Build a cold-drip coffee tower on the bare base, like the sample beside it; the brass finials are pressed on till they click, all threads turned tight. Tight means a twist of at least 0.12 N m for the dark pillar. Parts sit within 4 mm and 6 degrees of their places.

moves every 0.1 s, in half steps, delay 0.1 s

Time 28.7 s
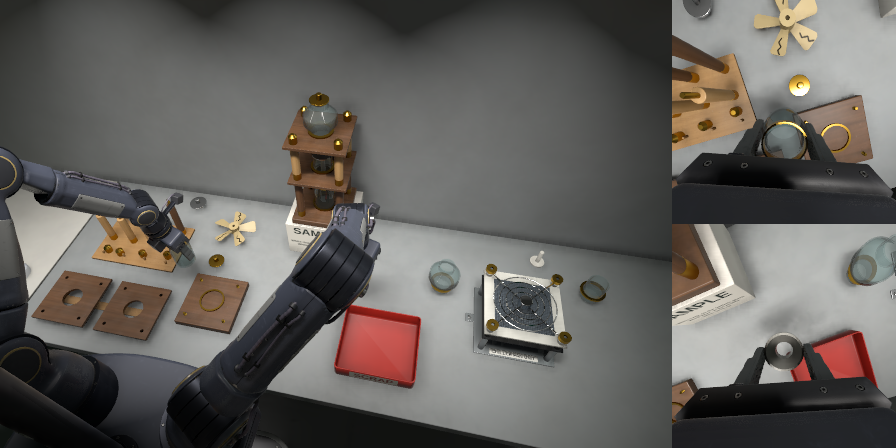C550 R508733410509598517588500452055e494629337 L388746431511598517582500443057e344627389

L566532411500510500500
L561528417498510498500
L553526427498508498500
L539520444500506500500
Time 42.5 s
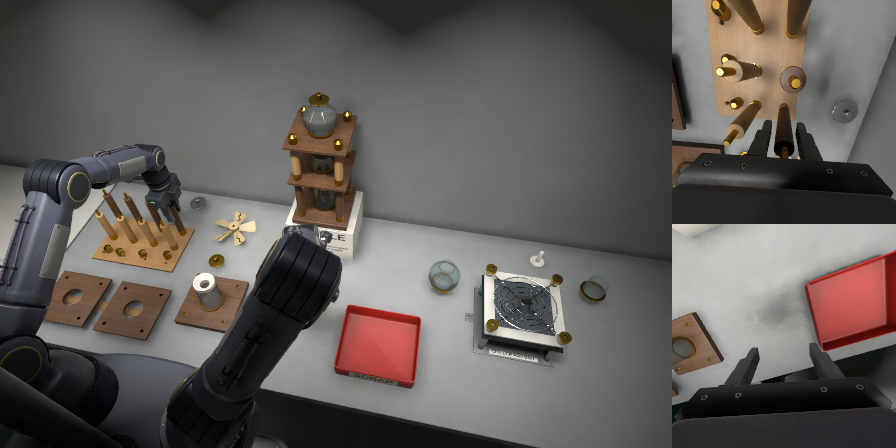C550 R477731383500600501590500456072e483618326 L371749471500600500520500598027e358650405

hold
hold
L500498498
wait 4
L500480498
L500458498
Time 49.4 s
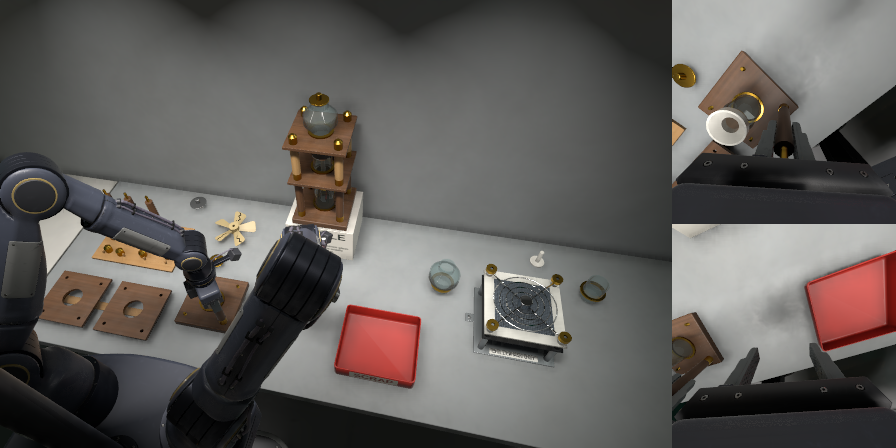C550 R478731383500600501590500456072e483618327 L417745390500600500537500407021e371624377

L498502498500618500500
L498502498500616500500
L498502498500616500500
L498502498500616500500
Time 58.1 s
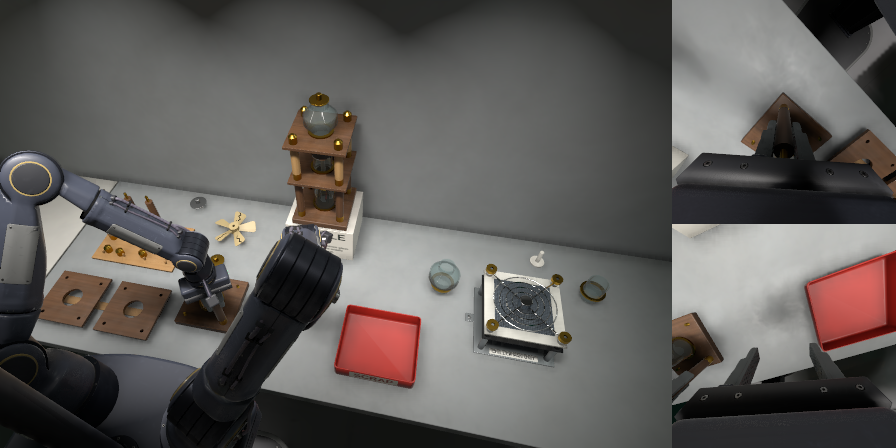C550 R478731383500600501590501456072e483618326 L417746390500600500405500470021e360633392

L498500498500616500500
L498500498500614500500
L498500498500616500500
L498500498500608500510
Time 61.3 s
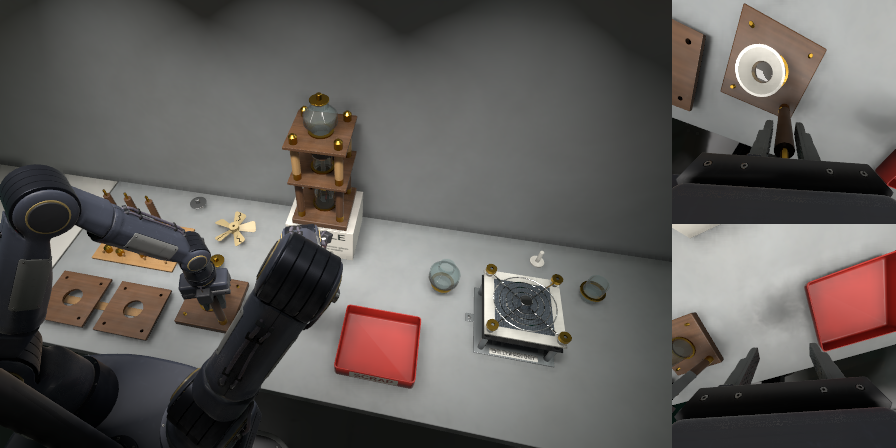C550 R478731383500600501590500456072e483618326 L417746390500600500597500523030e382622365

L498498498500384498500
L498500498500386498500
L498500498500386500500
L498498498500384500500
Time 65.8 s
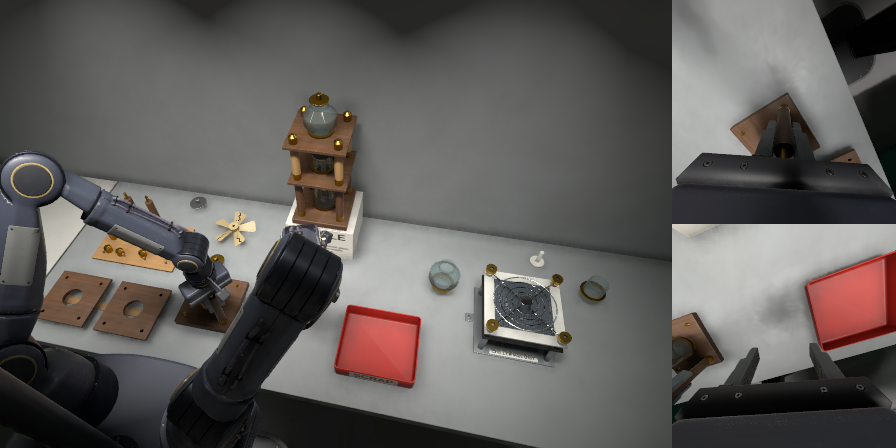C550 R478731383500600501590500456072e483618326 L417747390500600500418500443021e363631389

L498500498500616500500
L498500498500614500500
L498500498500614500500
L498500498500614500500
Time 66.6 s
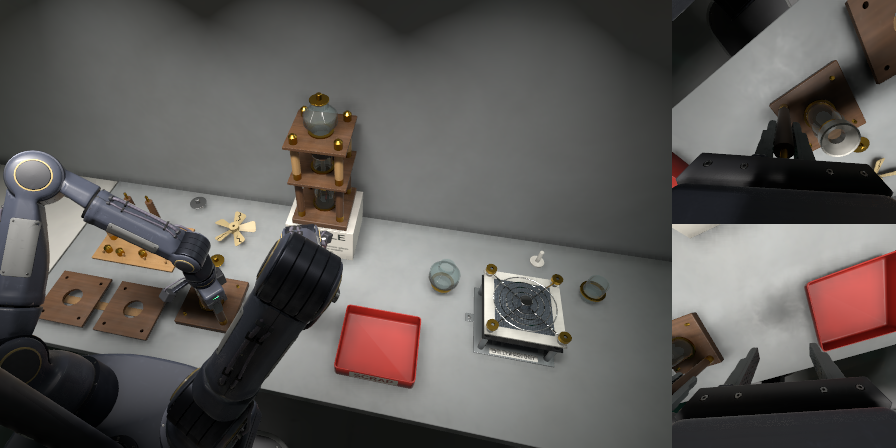C550 R478731383500600501590500456072e483618326 L417747390500600500444500583021e354642400

hold
L499498496500492500500
L500498498500454500500
L498498498500414500500
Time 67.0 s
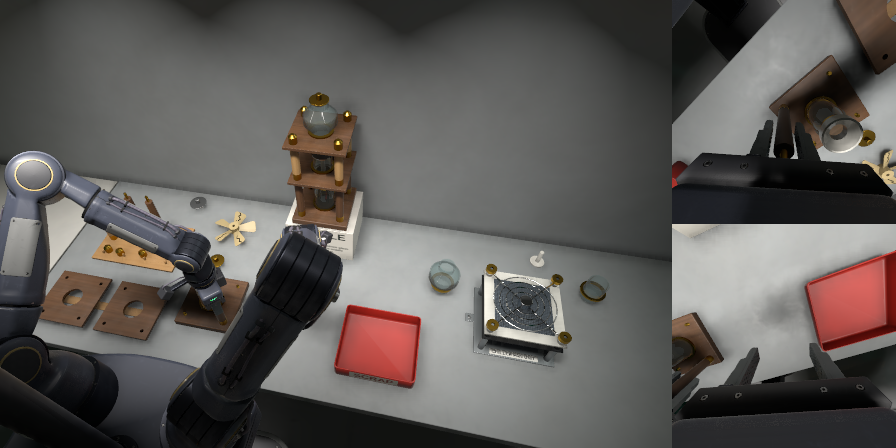C550 R478731383500600501590500456072e483618326 L417747390500600500445500583030e354643401

L498498498500388500500
L498498498500386500500
L498498498502384500500
L498500498502384500500
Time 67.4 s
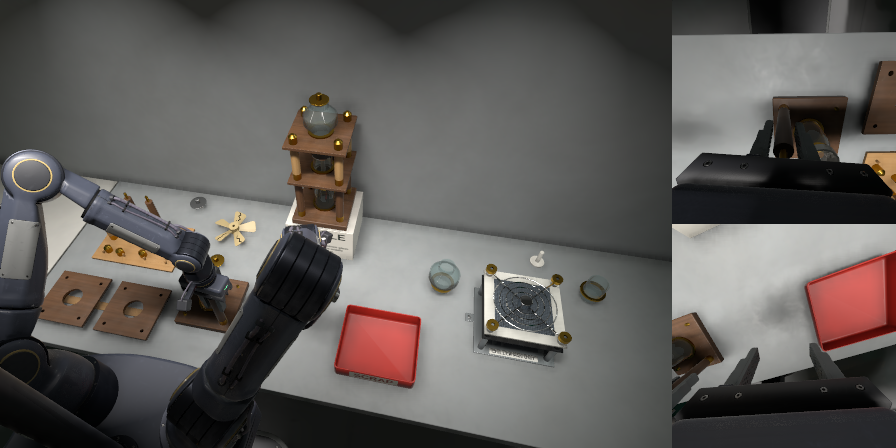C550 R478731383500600501590500456072e483618327 L416747390500600500402500522030e357638397

L500500498500384500500
L500498498500386498500
L498498498500388498500
L498498498500386500500
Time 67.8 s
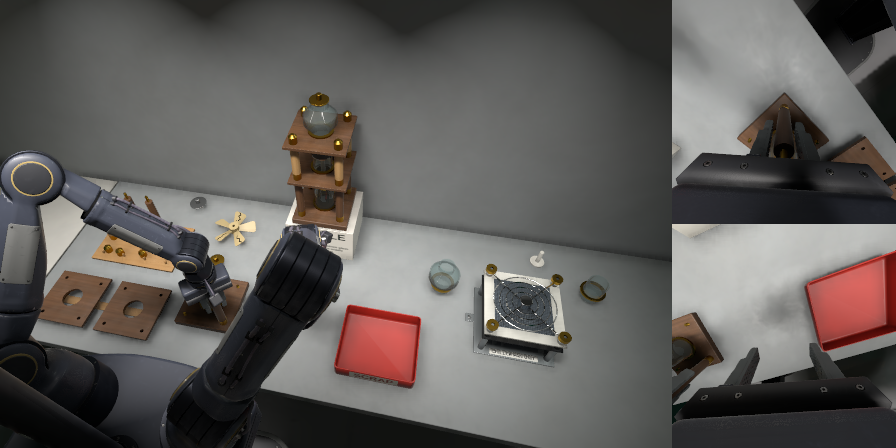C550 R478731383500600501590500456072e483618327 L417747390501600500418501443030e362632391

L498498498500384500500
L498498498500384500500
L498500498500386500500
L498500498500386500500
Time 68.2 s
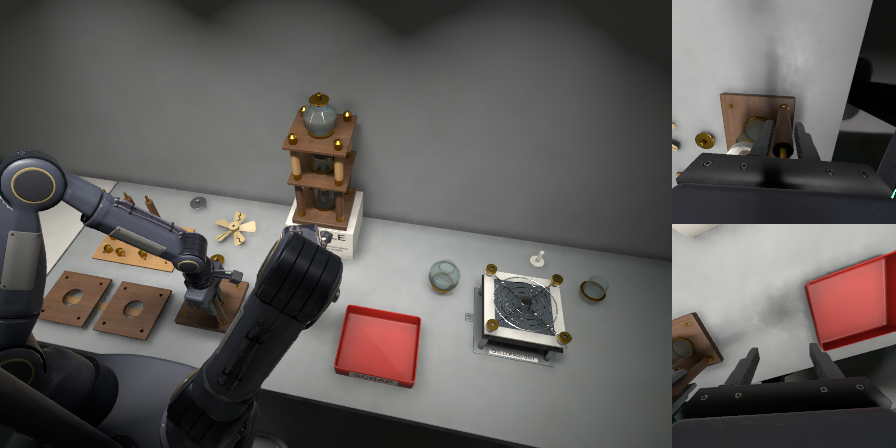C550 R478731383500600501590500456072e483618327 L416747390500600500485500401030e367628384

L500498498500384500500
L498498498500386500500
L498498498500386500500
L498498498500386498500
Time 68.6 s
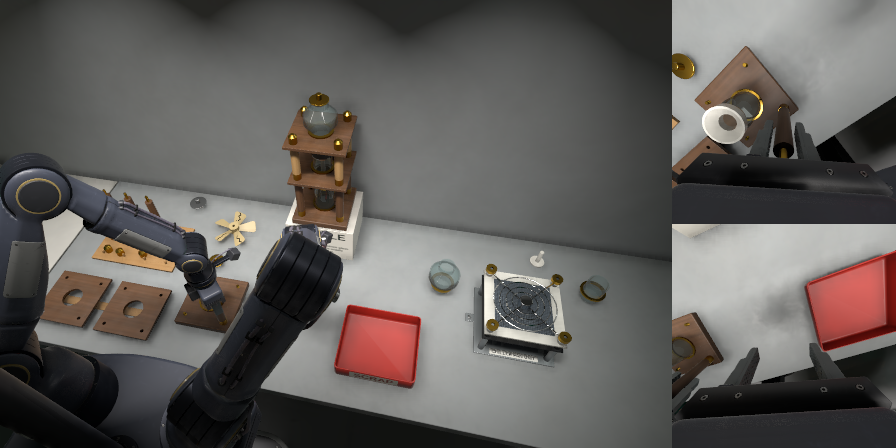C550 R478731383500600501590500456072e483618327 L417747390500600500562500422030e373624377

L498498498500384498500
L498500498500386500500
L498500498500386500500
L498500498500384500500
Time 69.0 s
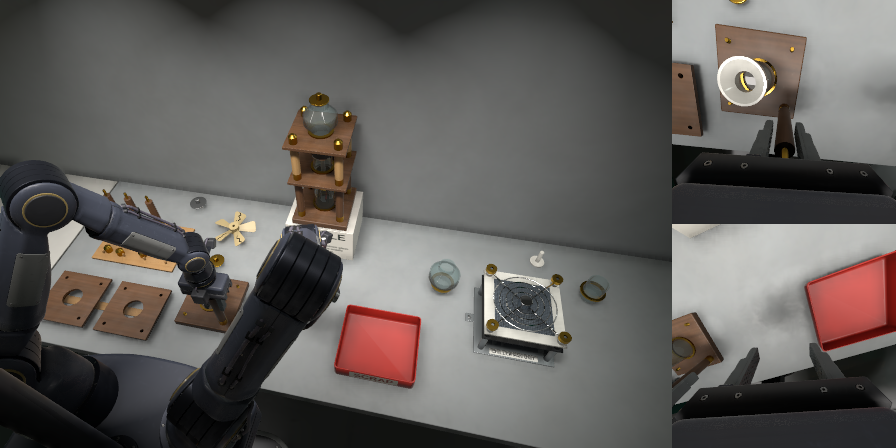C550 R478731383500600501590500456072e483618327 L417747390500600500600500492030e379622369

L498498498500386500500e526500468
L498498498500386500500
L498498498500386500500
L498500498500386500500
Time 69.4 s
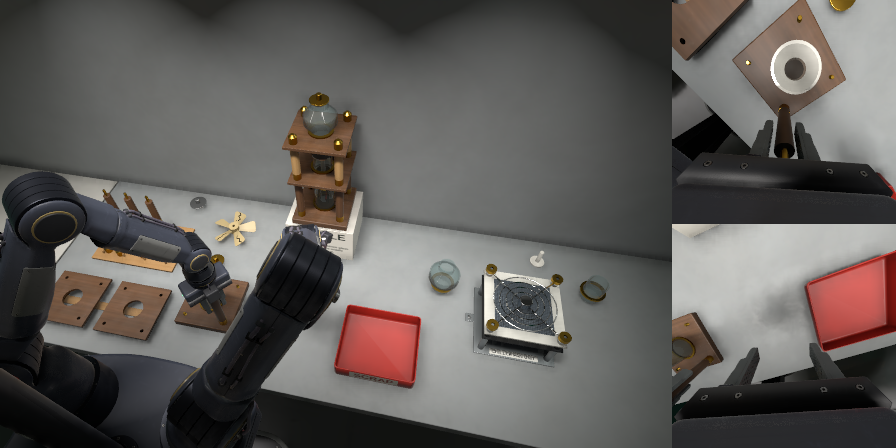C550 R478731383500600501590500456072e483618326 L417747390500600500574500567030e384622362

L500500498500384500500
L500498498502386498500
L498498498502384500500
L496498499500386500500
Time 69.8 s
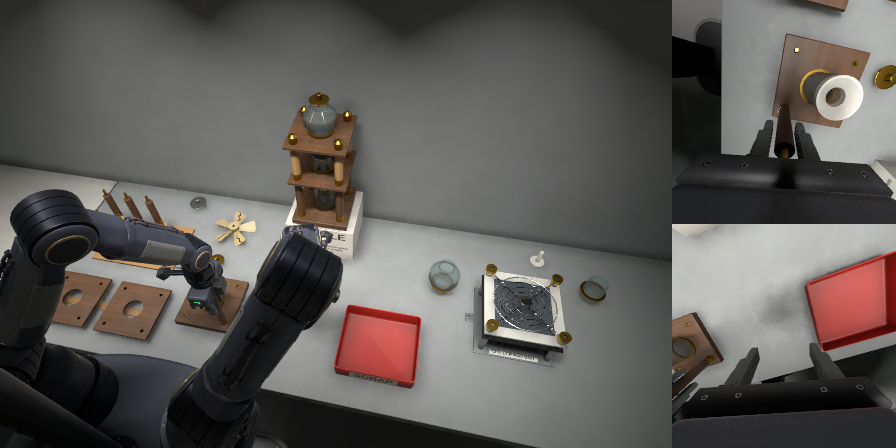C550 R478731383500600501590500456072e483618326 L417747390500600500500500600030e391623353

L498500498500388500500
L498500500500394500500
L498500498500432500500
L498498498
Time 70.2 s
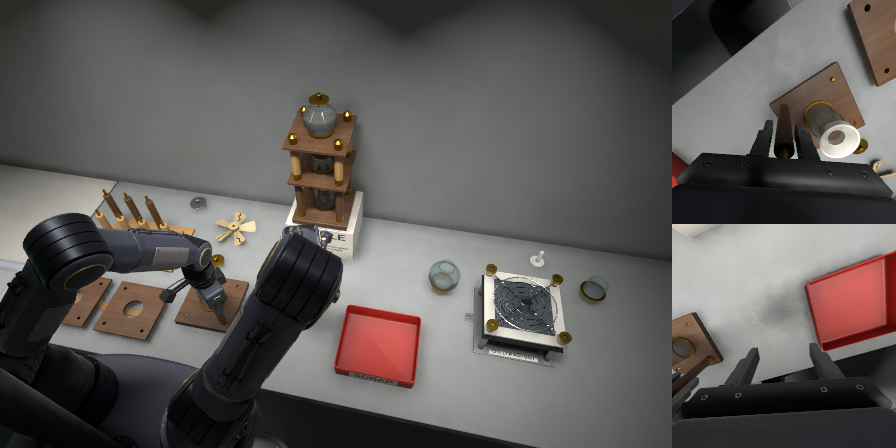C550 R478731383500600501590500456072e483618326 L417747390500600500431500572030e398627345

L498498498502496500500
L498498500502500500470
hold
hold
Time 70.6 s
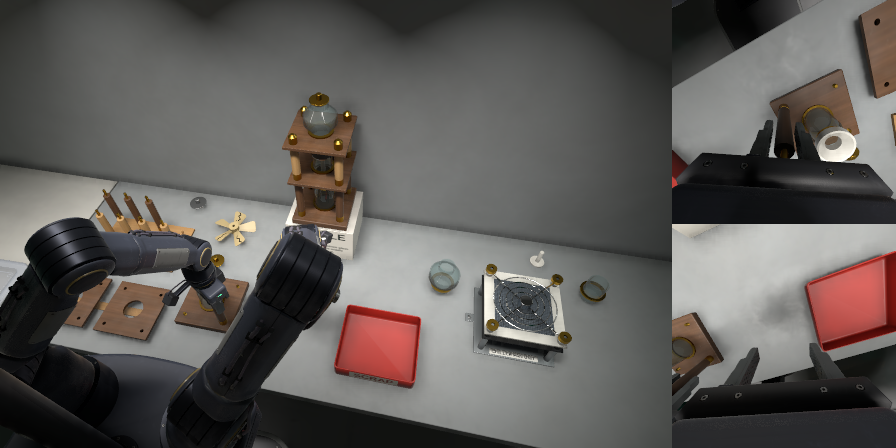C550 R478731383500600501590500456072e483618327 L417747390500600501427500569029e399627343

hold
hold
hold
L498500498500544500500
L498500498500588500500
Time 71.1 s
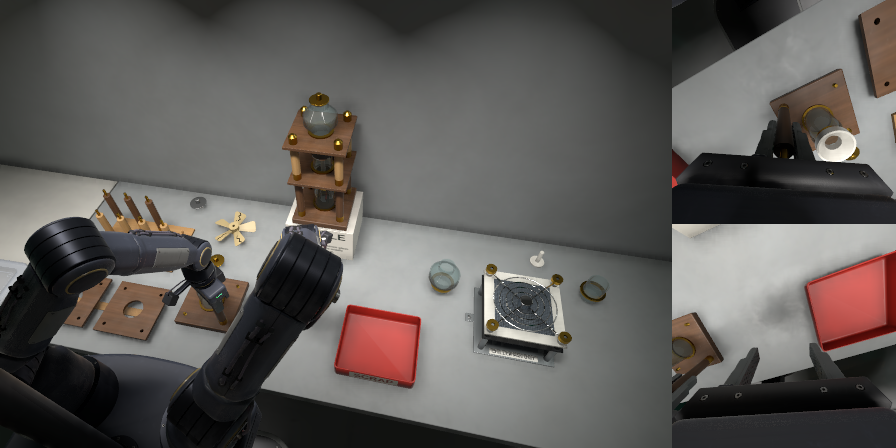C550 R478731383500600501590500456072e483618326 L417747390500600501428500569021e399627343

L498500498500608500500
L498500498500610500500
L498500498500610500500
L498500498500610500500
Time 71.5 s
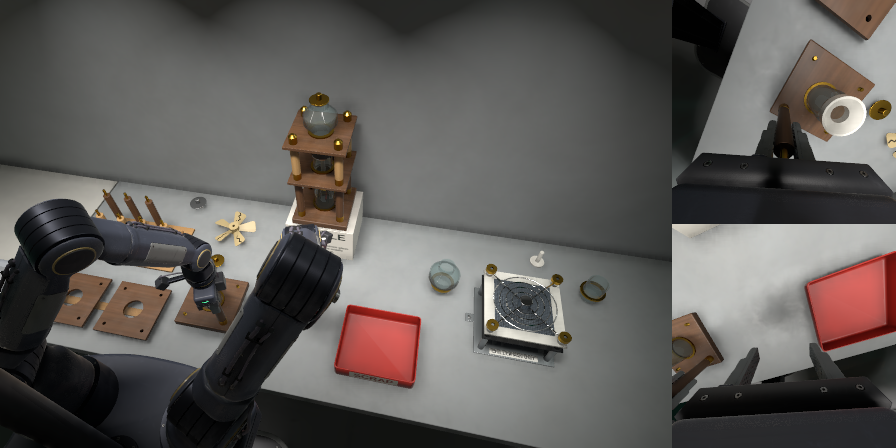C550 R478731383500600501590500456072e483618327 L417747390500600500488500599021e393624351

L498500498500612500500
L498500498500610500500e469494544
L498500498500610500500
L498500498500610500500
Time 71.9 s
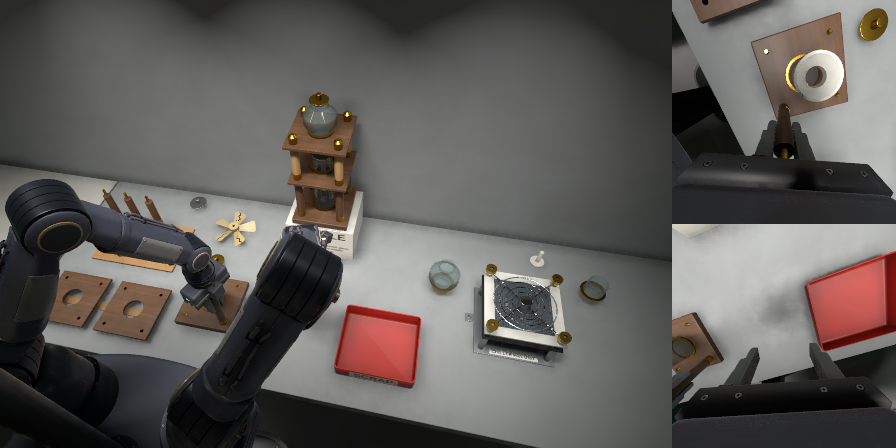C550 R478731383500600501590501456072e483618327 L417747390500600500563500577021e387622359

L498500498502610500500
L498500498502612500500
L498500498502612500500
L498500498502612500500
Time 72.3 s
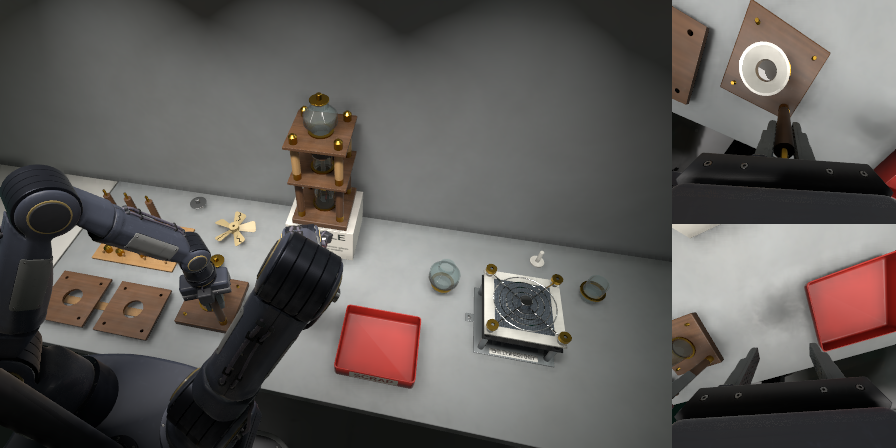C550 R478731383500600501590501456072e484618327 L417747390500600500599500510021e381622367

L498500498502610500500
L498500498502608500500
L498500498502610500500
L498500498500612500500
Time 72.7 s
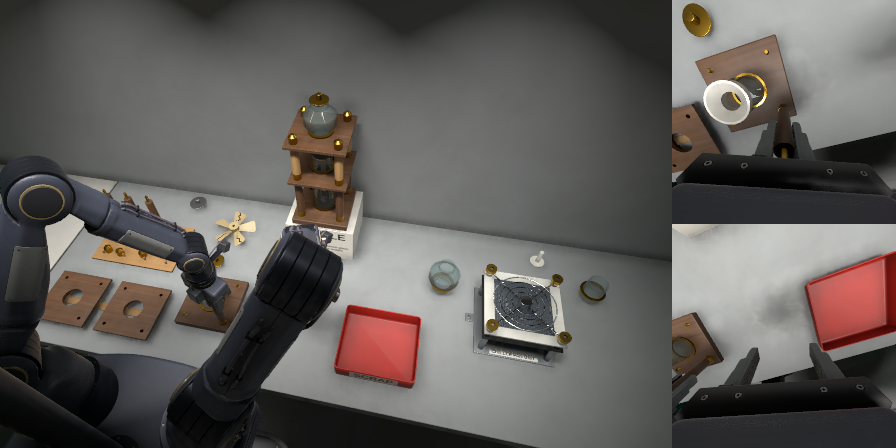C550 R478731383500600501590501456072e484618327 L417747390500600500577500437021e375624374

L498500498500612500500
L498500498500612500500
L498500498500612500500
L498500498500610500500
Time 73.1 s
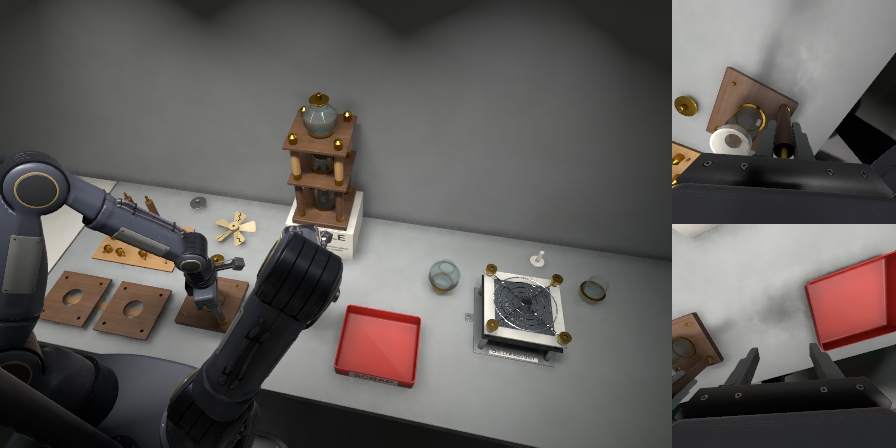C550 R478731383500600501590501456072e483618327 L417747390500600500508500400021e369626382

L498500498500610500500
L498500498500612500500
L498500498500612500500
L498500498500610500500
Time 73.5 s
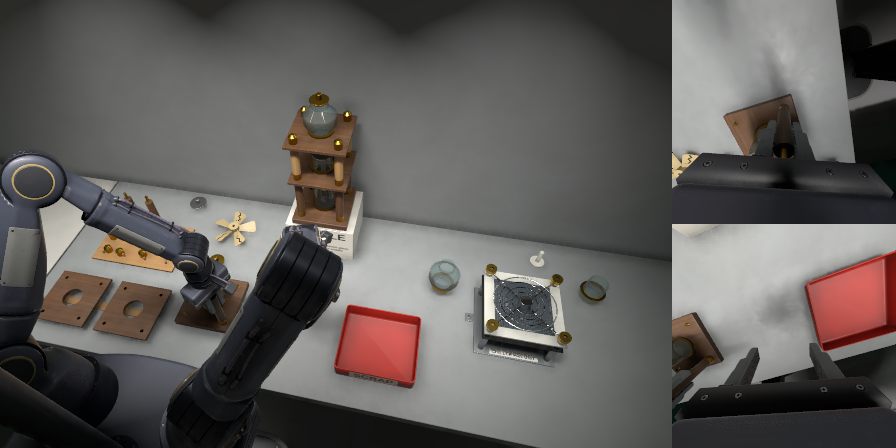C550 R478731383500600501590500456072e483618327 L417747390500600500434500425021e364630388

L498500498500610500500
L498500498500612500500
L498500498500610500500
L498500498500610500500e478532530
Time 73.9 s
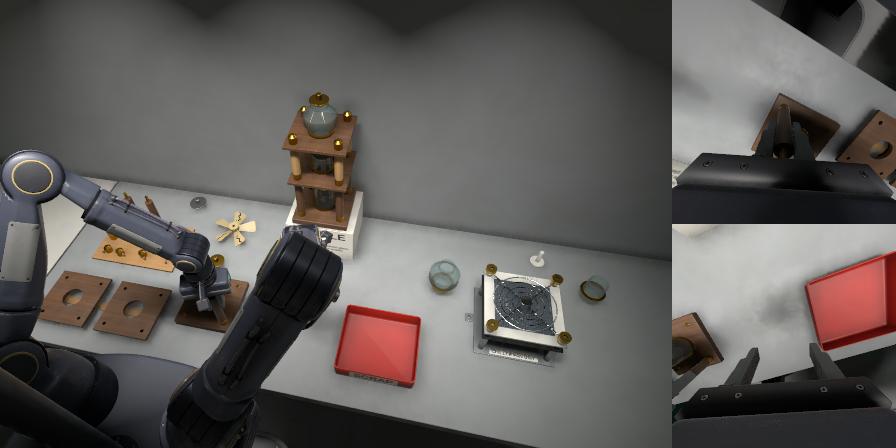C550 R478731383500600501590500456072e483618327 L417747390500600500400500493021e359635394

L498500498500604500500
L497502497500590500500
L497502497500572500500
L497500497500556500500
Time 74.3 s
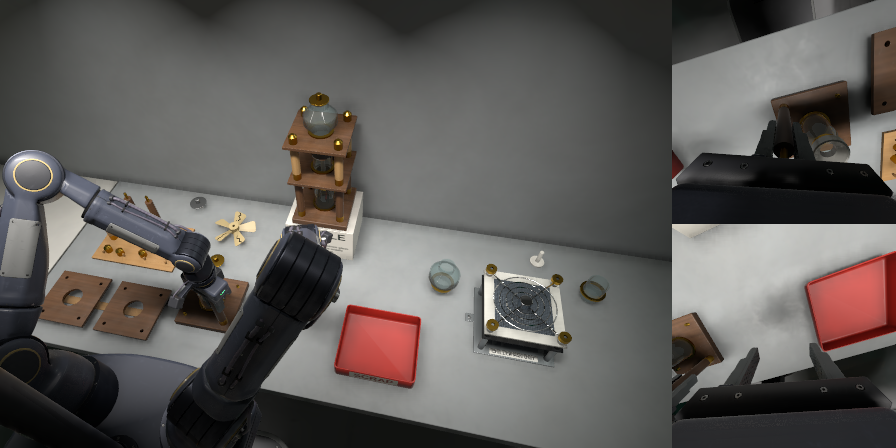C550 R478731383500600501590500456072e483618326 L417747390500600500420500560022e355641399

L498500498500542500500
L498500498500530500500
L498500498500520500500
L498500498500516500500
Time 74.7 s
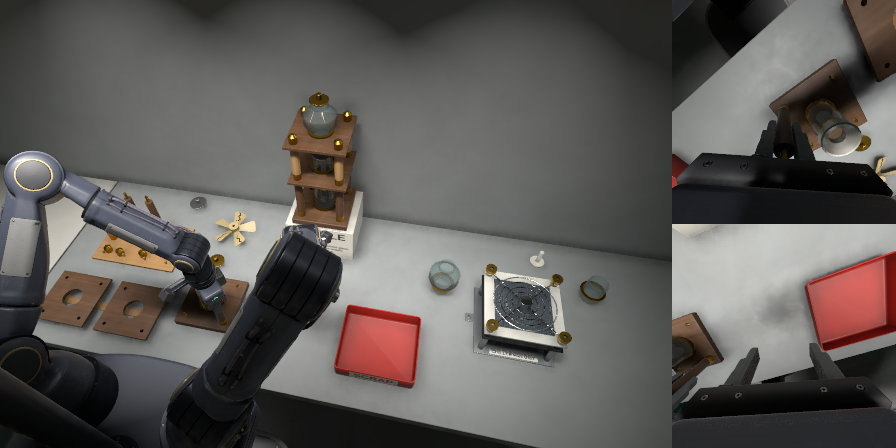C550 R478731383500600501590500456072e483618326 L417747390500600500442500581022e354643401

L498500498500512500500
hold
hold
hold
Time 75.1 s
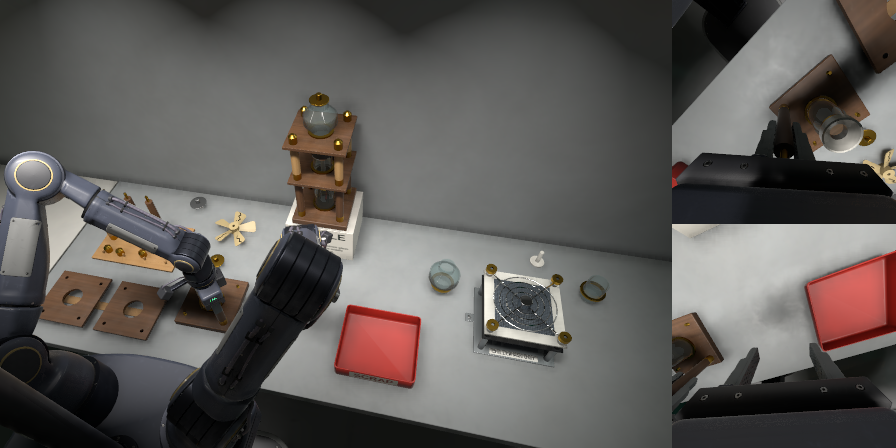C550 R478731383500600501590500456072e483618326 L417747390500600500448500585021e354643401

hold
L498500498500502500513
hold
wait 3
L500500498
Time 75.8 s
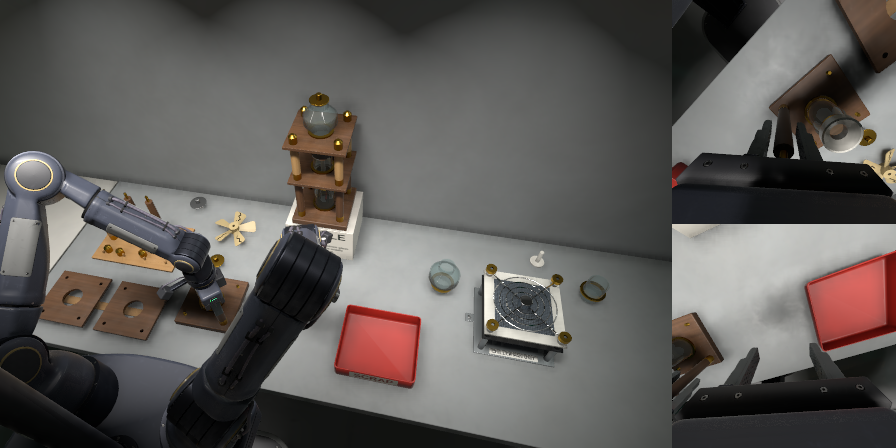C550 R478731383500600501590500456072e483618326 L416747390500600500448500586034e354643401

hold
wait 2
L498480498
L498456498
L500424498
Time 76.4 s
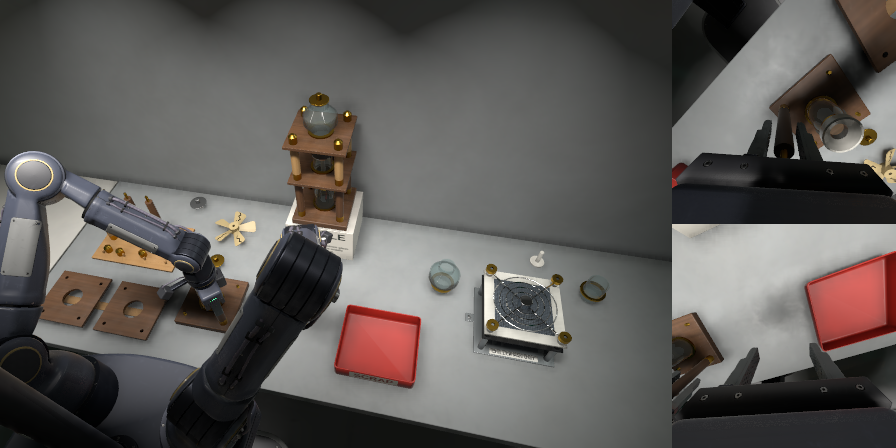C550 R478731383500600501590500456072e483618326 L417746390500600500449500586034e353643401

L498402498
L498390500500498500500
L493398506500490500500
L477442528500462500500
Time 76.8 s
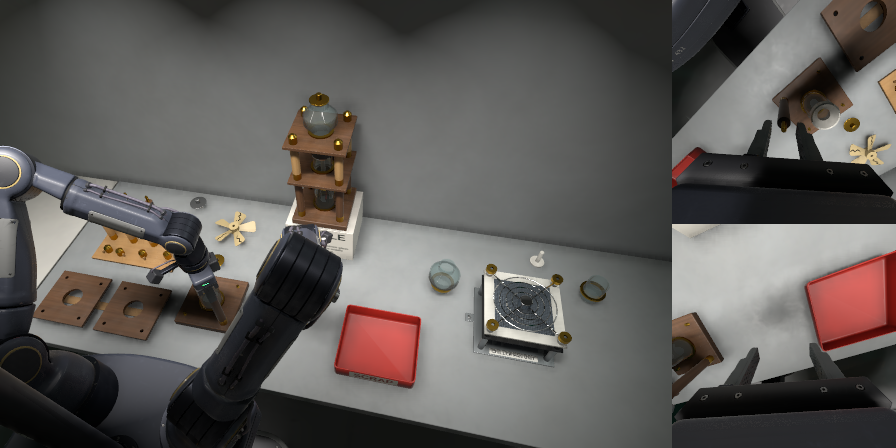C550 R478731383500600501590500456072e483618326 L417728390500600500448500586034e346634395

L458494552500432500503
L444522572500410500500
L443524576500404500500
L442518579500400500500
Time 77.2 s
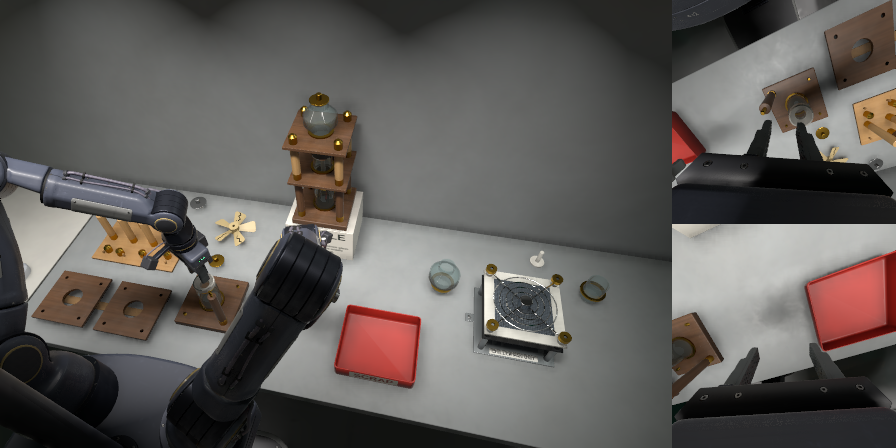C550 R478731383500600501590500456072e483618327 L410723399500600500418500558037e339629391

L441510577500402500500e472500496
L441504577500400500500
L440502579500398500500
L441500577500400500500
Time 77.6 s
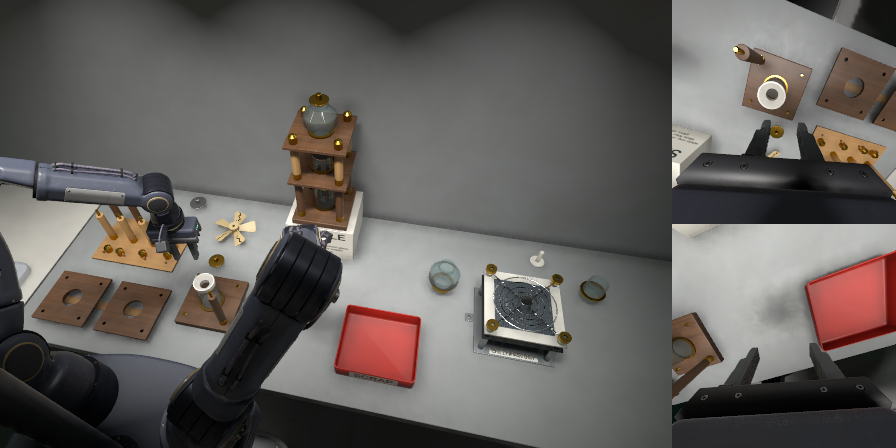C550 R477731383500600501590500456072e483618326 L398725416500600500401500489037e334629390

L442500579500400502500
L443502576500402502500
L441502577502400502503
L441502575502402500500
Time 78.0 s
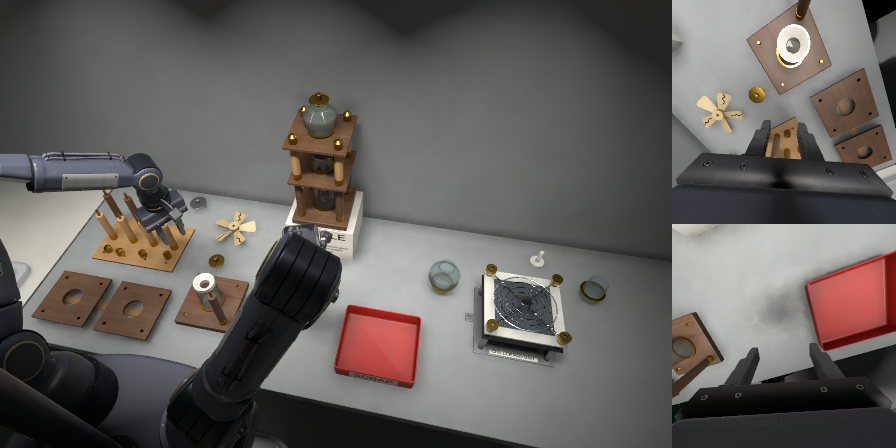C550 R477731383500600501590500456072e483618326 L386726432500600500432500426037e332629389

L441500577502400500500
L442502579500400500500
L445502576500402500500
L442502579500400500500
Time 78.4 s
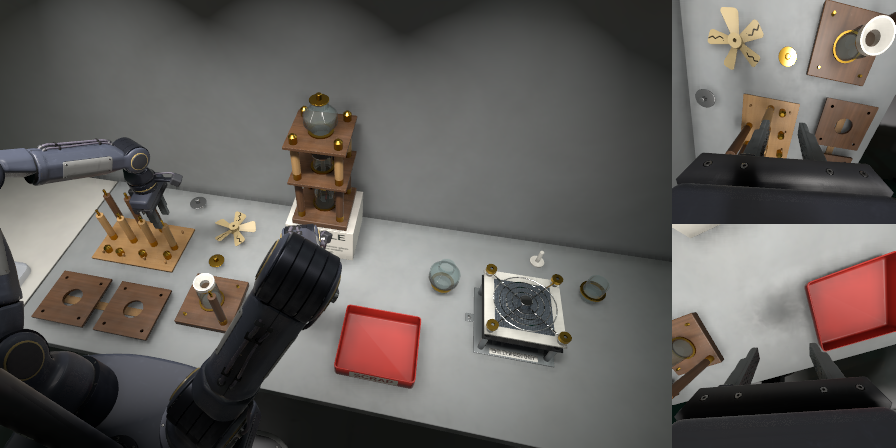C550 R477731383500600501590500456072e483618326 L374726448500600500497500400040e332631392

L441500577502402502500
L445502574502406502500
L449502567502412500500
L457502555500426500500
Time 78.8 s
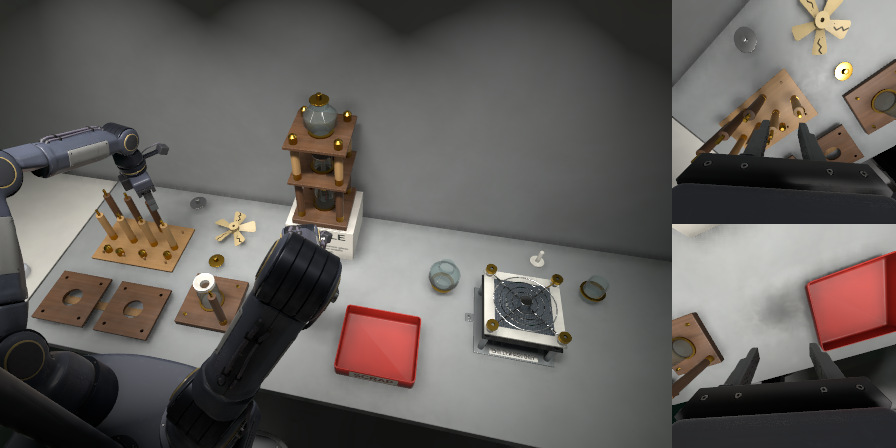C550 R477731383500600501590500456072e483618326 L362727464500600500562500422040e335637397

L465500545500440500500
L480498529502462500500
L485498518502478500500
L493498506500490500500
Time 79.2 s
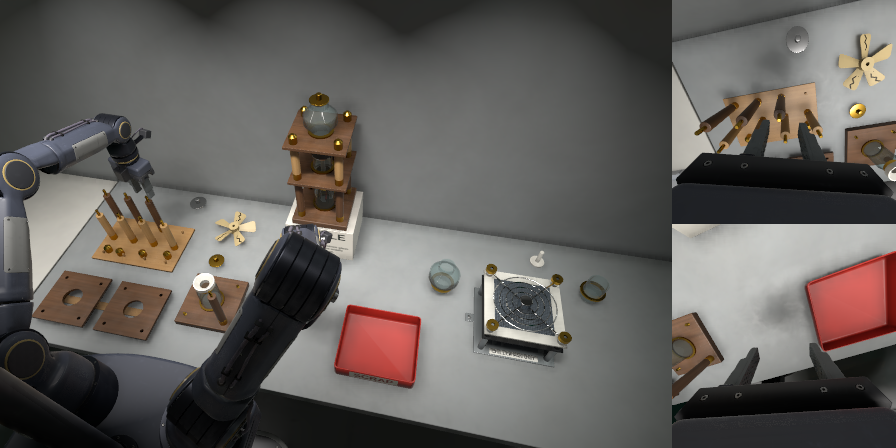C550 R477731383500600501590500456072e483618326 L354727474500600500589500455040e336643402

hold
hold
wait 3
L502498498
hold
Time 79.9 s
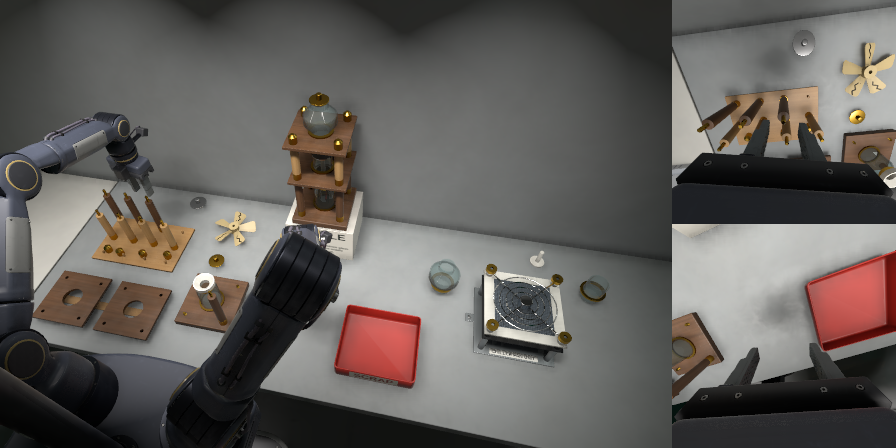C550 R477731383500600501590500456072e483618326 L354727475500600500591500459040e336644402

hold
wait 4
L497514497
L495532497
L495560497
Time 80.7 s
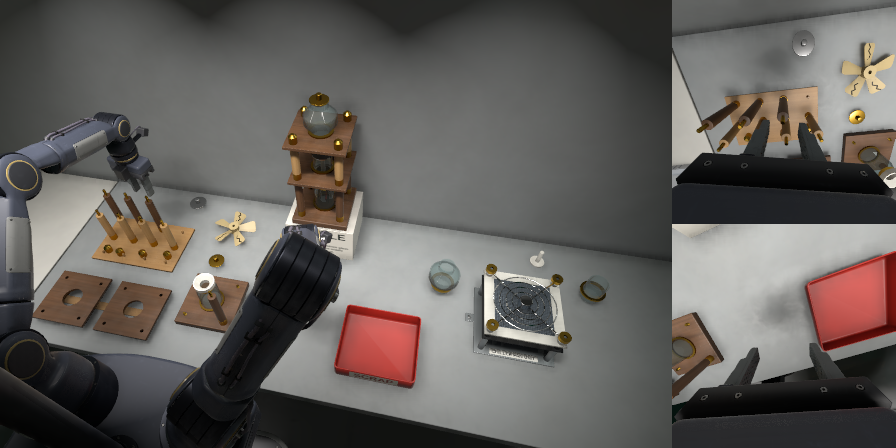C550 R477731383500600501590500456072e483618326 L354728475500600500591500459040e336644402

L498580498502498500500
L498580498
L498564498
L500544498
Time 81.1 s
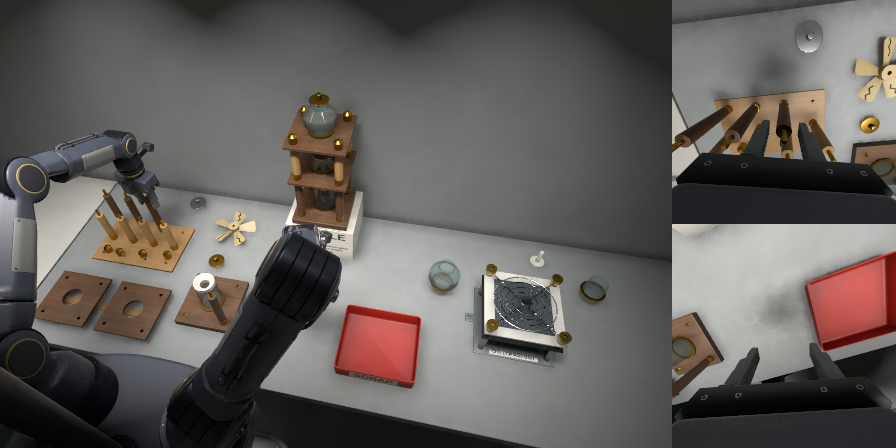C550 R477731383500600501590500456072e483618326 L353743475500600500592500460040e336650406

L500528498
L500512498
hold
hold
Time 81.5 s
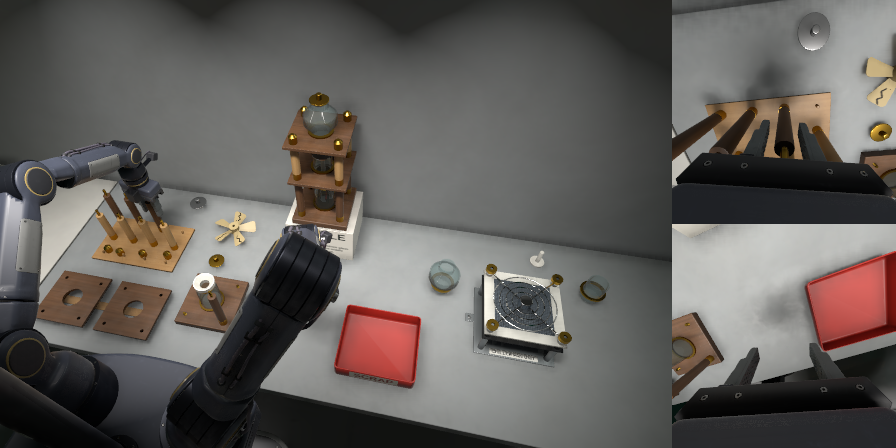C550 R477731383500600501590500456072e483618326 L353750475500600500592500460040e337653407

L500496498500500500460
hold
hold
hold
hold
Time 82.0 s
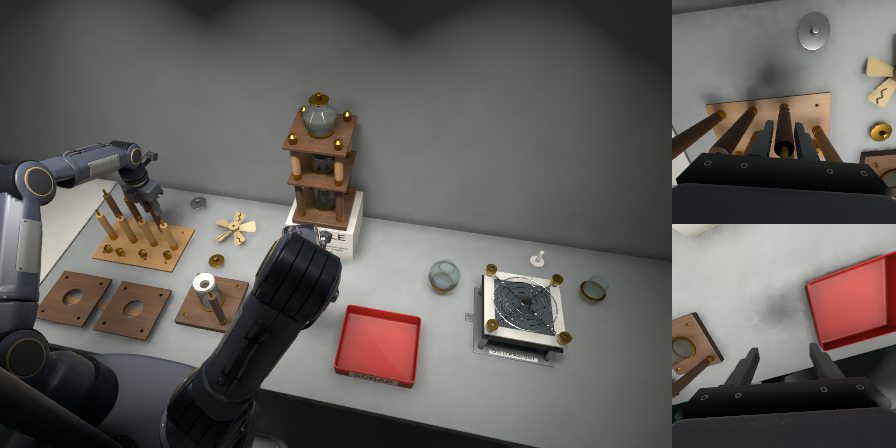C550 R477731383500600501590500456072e483618326 L353749475500600500592500460022e337653407

hold
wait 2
L500480498
L500458498
L501426496500498500500
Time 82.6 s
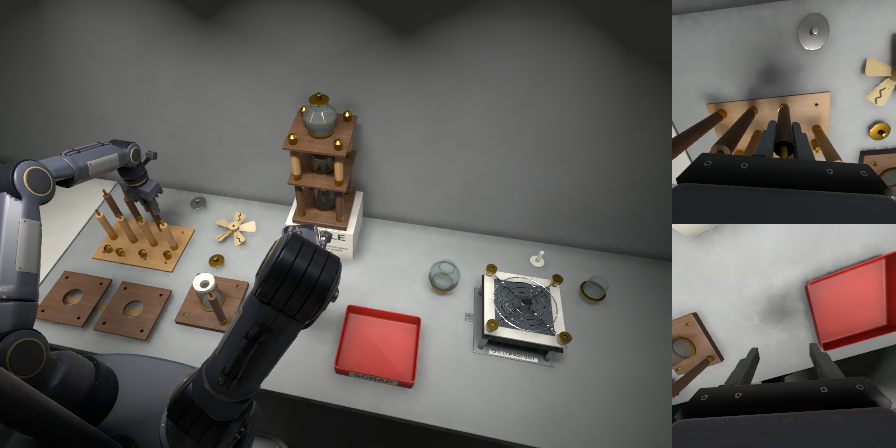C550 R477731383500600501590500456072e483618326 L353747475500600500592500460021e337653407

L504402489500492500500
L509390477500480500500e497442466
L515392466500466500500e497438460
L519404455500450500500
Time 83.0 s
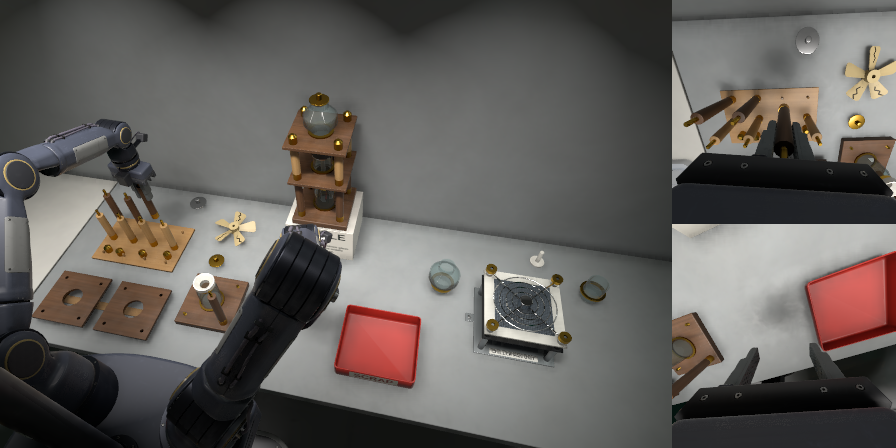C550 R477731383500600501590500456072e483618326 L355728472500600501595500469021e336643401

L524414443500438500500
L531442428500424500500
L537466416500410500500
L537492410500402498500
